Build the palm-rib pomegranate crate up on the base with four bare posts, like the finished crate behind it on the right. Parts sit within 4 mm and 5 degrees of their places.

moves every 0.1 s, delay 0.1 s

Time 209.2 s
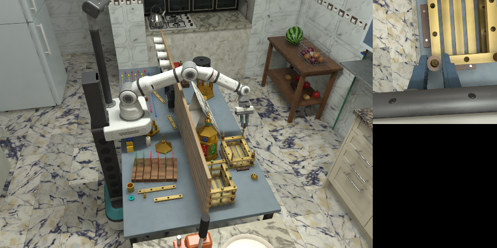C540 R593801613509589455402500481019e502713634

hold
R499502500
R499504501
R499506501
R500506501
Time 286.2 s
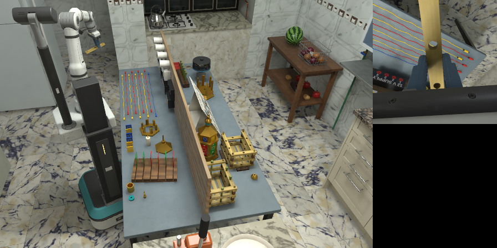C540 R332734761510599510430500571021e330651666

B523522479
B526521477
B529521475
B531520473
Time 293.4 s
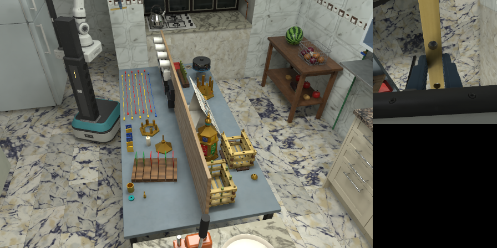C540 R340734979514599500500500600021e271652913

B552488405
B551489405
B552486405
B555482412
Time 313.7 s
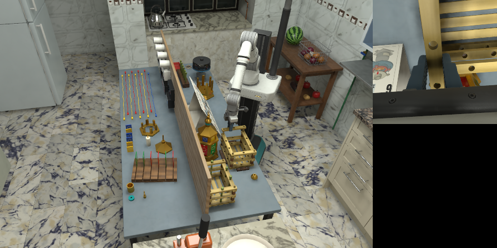C540 R569805609501600500519500402021e591680669

R500506500
R500506500
R500505501
R500505500
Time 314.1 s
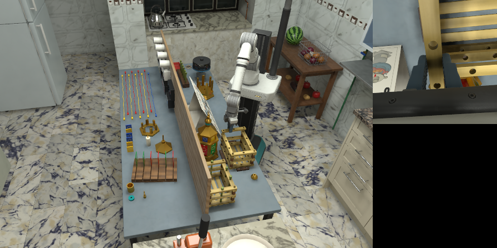C540 R569808609501600500519500402021e591681667

R500505500
R500505500
R500506500
R500506501
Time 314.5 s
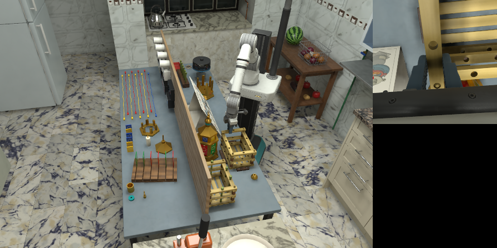C540 R569810608501600500519500402021e590682666

R500505500
R500503500
hold
hold
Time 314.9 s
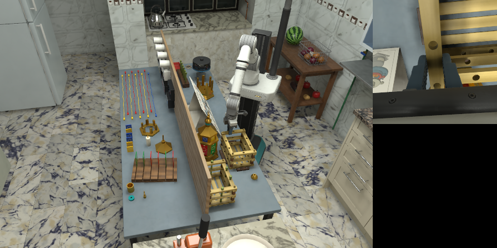C540 R569812609501600500519500402021e590684665

hold
hold
hold
R500499500500499500515
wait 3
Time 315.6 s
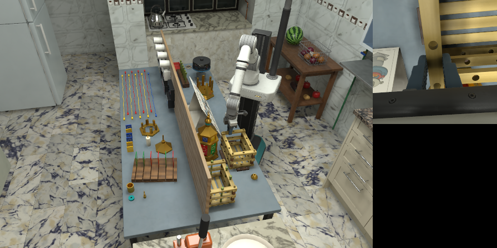C540 R569812608501600500520500402022e590684665

hold
hold
R501494501
R500483501
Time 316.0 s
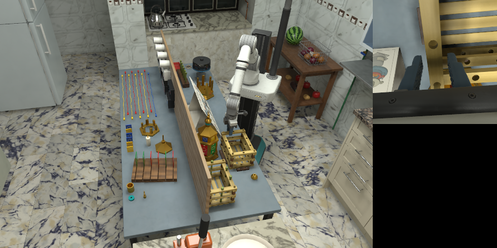C540 R569812608501600500520500402036e590684665

R499472504500501500500
R496466511500503500497
R491468524500506499500
R485474539500509499500
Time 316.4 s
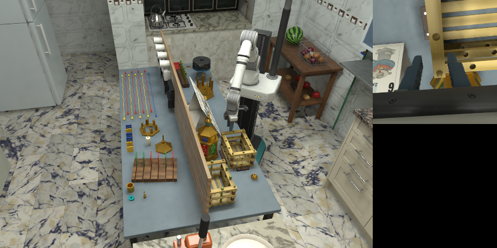C540 R568800612501600500517500401033e591675675

R481481551500512499500
R479486558501513499500
R479490561501514500500
R478492561501514500500
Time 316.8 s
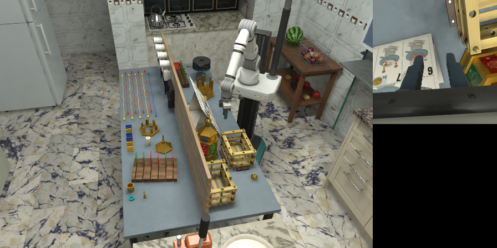C540 R561793631502600499502499400033e590667687

R478493561500514499500
R477493561500515499500
R477494562501515500500
R478494561501514500500
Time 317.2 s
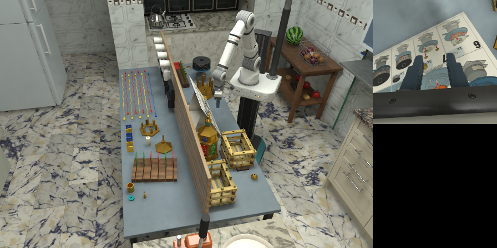C540 R551790657503600498481499402033e588660702

R478494561501514500500
R477494562501514500500
R477494562501515500500
R478494562500515500500
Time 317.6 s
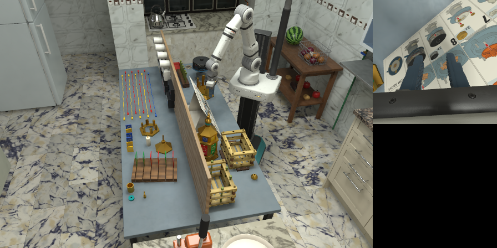C540 R541787683503600498460499408033e587656716

R479495562500514500500
R479496562501514500500
R478496562502514500500
R477496563502515500500
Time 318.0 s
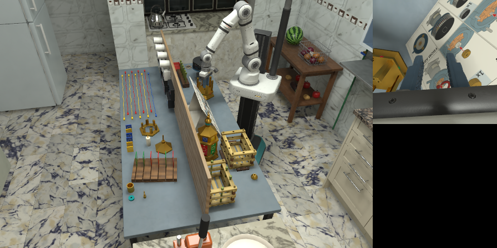C540 R532785710503600497441499419033e587655727

R477497563501515500500
R476499563501515501500
R475500562502515501500
R474501561502515501500
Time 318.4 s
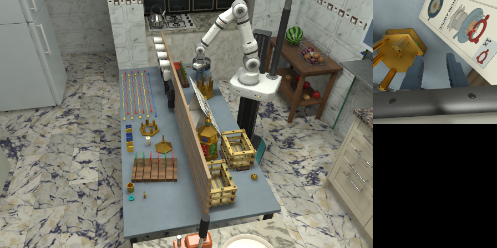C540 R523784736502600497425500434033e582656737

R473502561502515501500
R472504561502515500500
R471505561502516500500
R470506560501516501500
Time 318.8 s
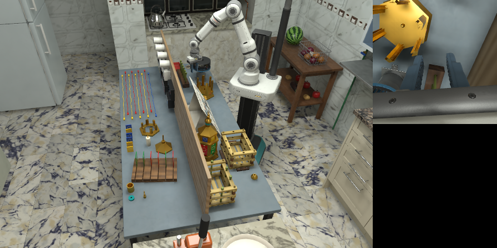C540 R512784762501600498412500452033e574660747

R471509558501515501500
R474513553502513500500
R479519543502510500500
R485526529501507501500
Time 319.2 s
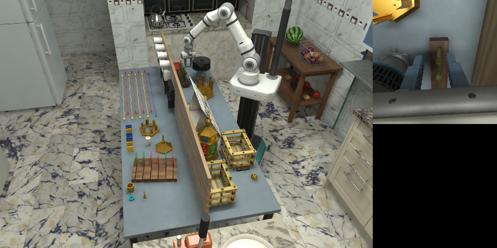C540 R500788786501600499404500473033e563669759

R492526516501504501500
R496521507501502500500
R498513502
R500506500
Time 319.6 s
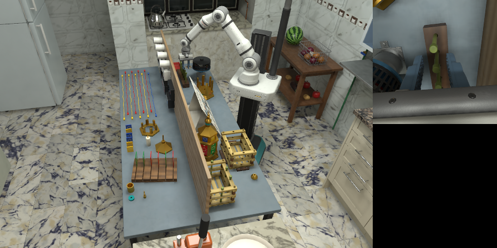C540 R496798795500600500402500480033e556676765

hold
hold
hold
R500507499
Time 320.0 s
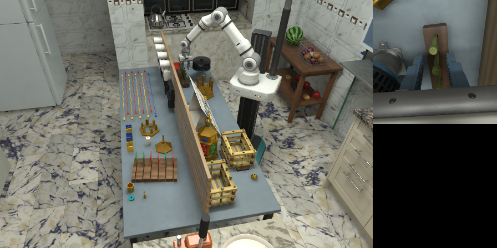C540 R496799795500600500402500480033e555677766

R501514499
R502519500
R502519500
R501515500
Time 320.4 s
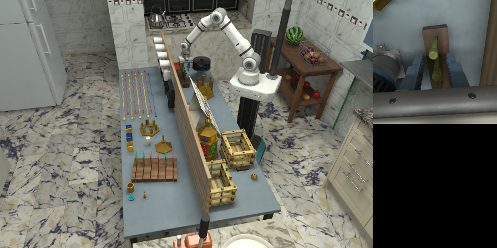C540 R496804795500600500402500480033e553679767

R500510500
R500505500
hold
hold
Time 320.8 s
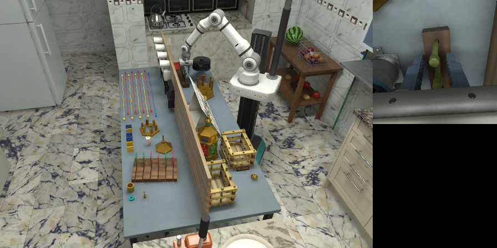C540 R496809795500600500402500480033e551682768

R500500500500500500475
hold
hold
hold
hold
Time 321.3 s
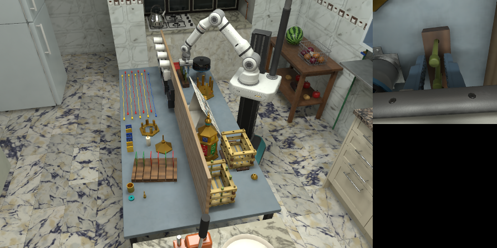C540 R496809795500600500402500480022e551682768

hold
hold
hold
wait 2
R500488500
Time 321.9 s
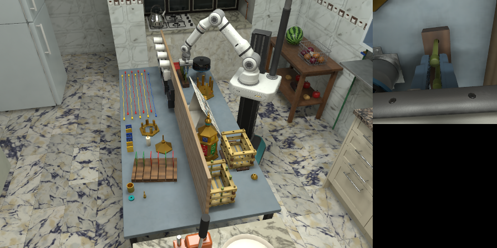C540 R496809795500600500402500480013e551682768

R500475500
R501464499
R502459496500499500500
R504457486500496500500
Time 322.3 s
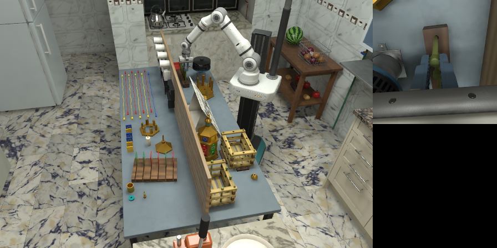C540 R496800795500600500402500480013e555677766

R509458474500494500500
R514461460500490500500
R519466450499487499500
R522471445499486499500
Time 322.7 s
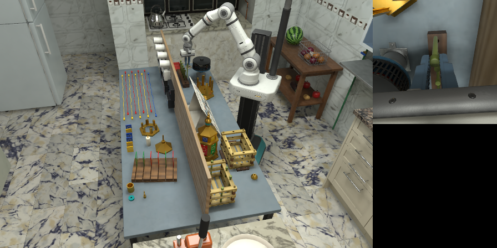C540 R500782784499600501404500471013e567666756

R523474444499486500500
R525476443499485499500
R526477443499485499500
R525480442498485499500
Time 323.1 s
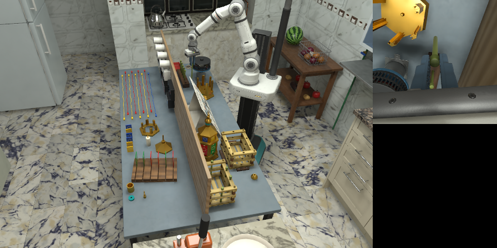C540 R510771760500600500413500451013e582656744

R525483441498485499500
R524486440499485499500
R523490438499485499500
R522494437499485499500
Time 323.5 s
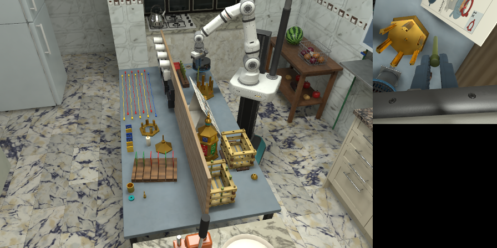C540 R521763735501600500426500433013e597652736

R520496437499485500500
R518499436499485500500
R517500435499485500500
R516502435499485499500
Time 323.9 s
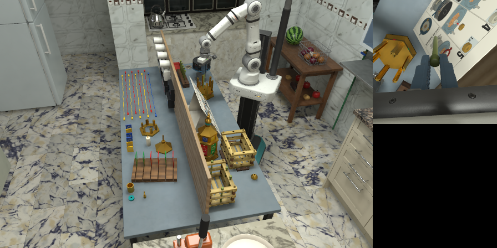C540 R531761709501600500442500418013e603651731

R516502435499485499500
R515502434499485500500
R515503434499485500500
R515503434499486500500
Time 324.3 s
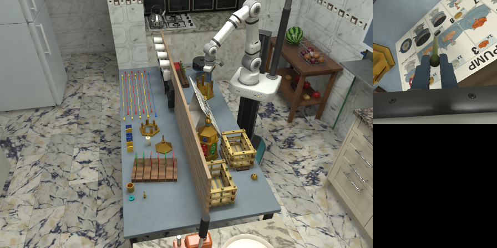C540 R538762681502600500462501408013e600652724

R515503434499486500500
R515503434499485500500
R516503434500485500500
R516503434500485500500
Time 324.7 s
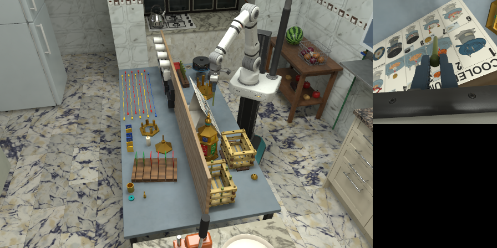C540 R545762654501600500482500402013e596655712

R515503434499485500500
R515504435499485500500
R515504435499485500500
R516505434499485500500
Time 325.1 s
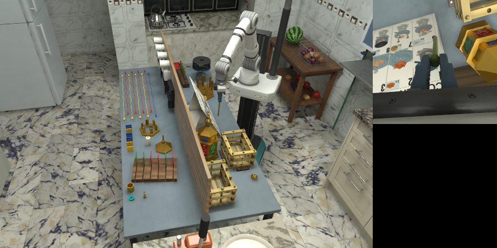C540 R552763626501600501504501400013e593661696

R516505434499486500500
R515505435499486500500
R515506437499486500500
R514511442499487501500
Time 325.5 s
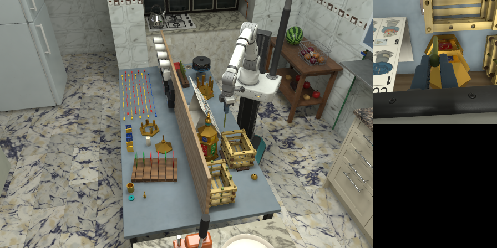C540 R559765599501600501526500403013e592672677

R512516449499488501500
R508523463499491500500
R505528477499495500500
R502525489500497500500
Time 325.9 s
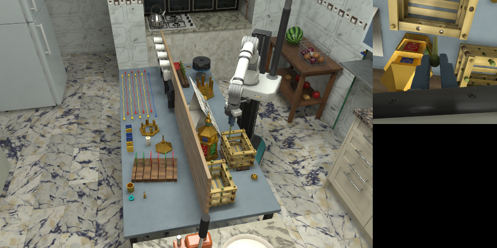C540 R564771577500600500542500409013e592687662

R501517496500499500500
R500509499
hold
hold
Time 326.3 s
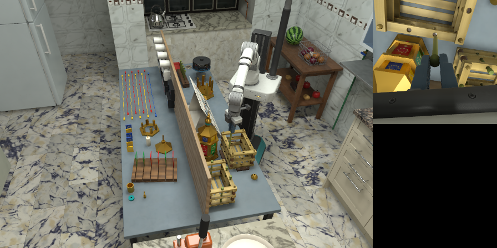C540 R565779574500600500544500410013e592692658

hold
R500501500
R500503501500500499500
R500505501501500499500
R499506501501500499500
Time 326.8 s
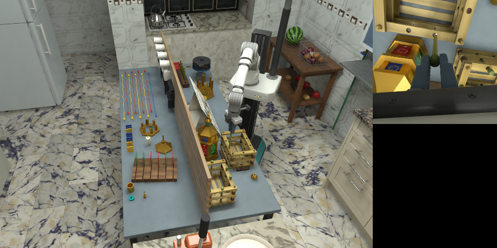C540 R565779574501600500544500410013e591692658

R500506500501500499500
R500506501
R500505501
R500505501
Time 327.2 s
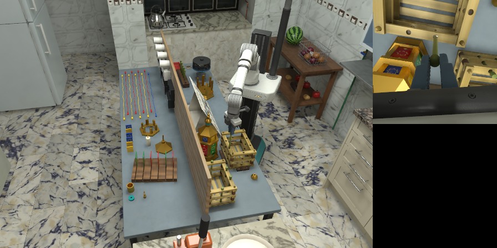C540 R565782574502600502544501410013e591694657

R500505500
R500504500
R500502500
hold
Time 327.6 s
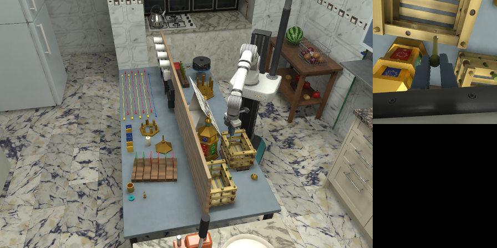C540 R565784575502600502544501410013e590694656

hold
R500508500
R500517500
R500525500
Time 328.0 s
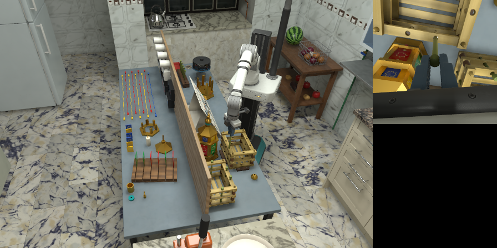C540 R565786575502600502544501410013e590695656

R500527500
R501527501
R501527501
R500526500
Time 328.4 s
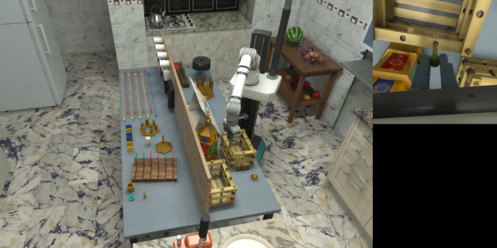C540 R565797575502600502544501410013e589699653

R500525500
R500520500
R500514501
R500506501
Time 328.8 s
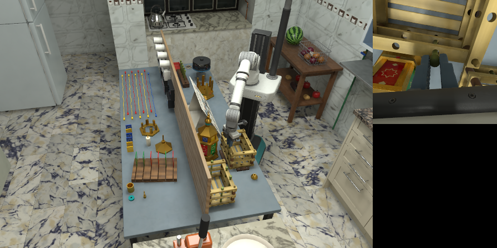C540 R565808574502600502544501410013e589704651

hold
hold
R500501500
R500501500501500500516
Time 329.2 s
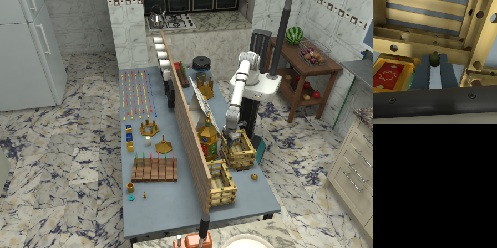C540 R565809575502600501544500410013e588705650

hold
R500501501500500500500
hold
R500497500500500500505
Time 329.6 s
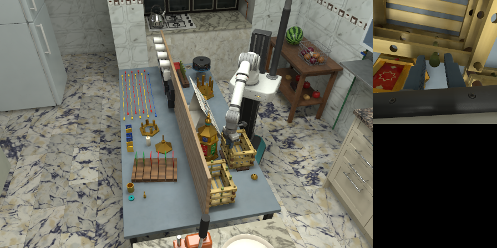C540 R565809575502600502544501410029e588705650

R500488500
R500476501
R498467508500502500500
R496465517500504500500
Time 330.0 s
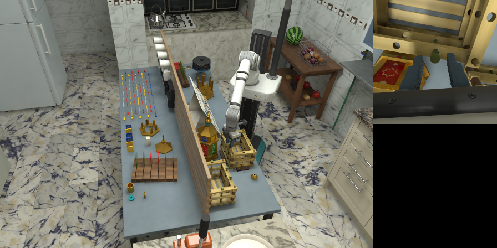C540 R565804575502600502544501410034e589703652

R492471531500506500500
R489479543500509500500
R487486554500512500500
R486491560500513500500
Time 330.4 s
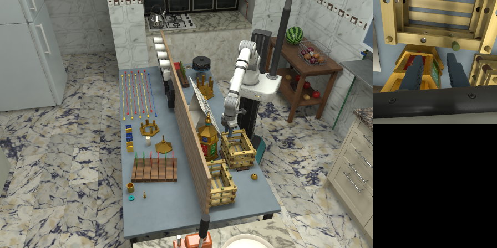C540 R562792587502600501536500407034e588688662

R484494563500514500500
R484495563501514500500
R484495564501514500500
R484495564501514501500
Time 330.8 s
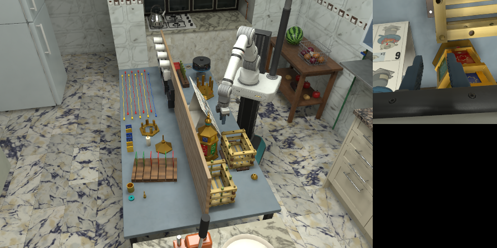C540 R555789613502600500516500401034e587674678

R484496564500514501500
R484496564500514500500
R484496564501514500500
R484496563501514500500
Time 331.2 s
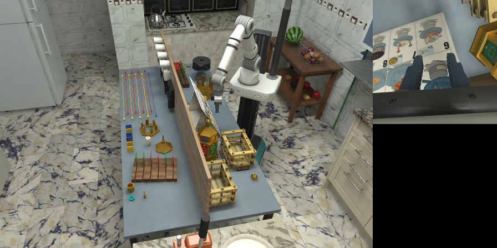C540 R548788641502600499495499400034e586664694

R484496563501514500500
R483496564501514500500
R483497564501514500500
R484497564501514501500
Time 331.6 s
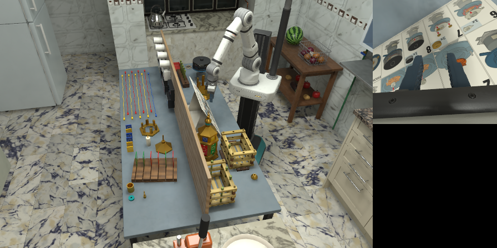C540 R540786672502600499472500404034e586658712

R484496564501514501500
R483496564500514500500
R482496563500514500500
R482497563501514500500
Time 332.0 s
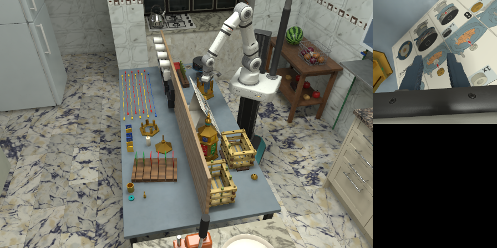C540 R534785696501600499455499411034e587655722

R482497564502514500500
R480497564501514501500
R479498564501514501500
R478499564501514500500
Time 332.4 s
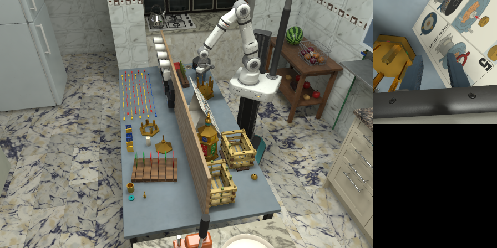C540 R527784723501600499437499423034e585655732

R477500563501514500500
R475501563501514500500
R474502563501515500500
R474502562501515500500
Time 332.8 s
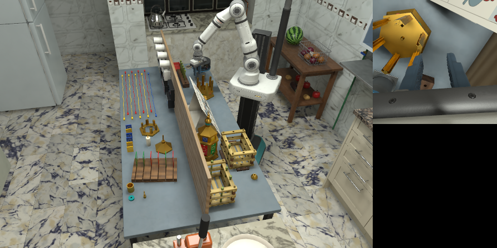C540 R517784750501600499422500438034e579657741

R473503562501515501500
R472504562501514501500
R472504562501514500500
R472506561501515500500
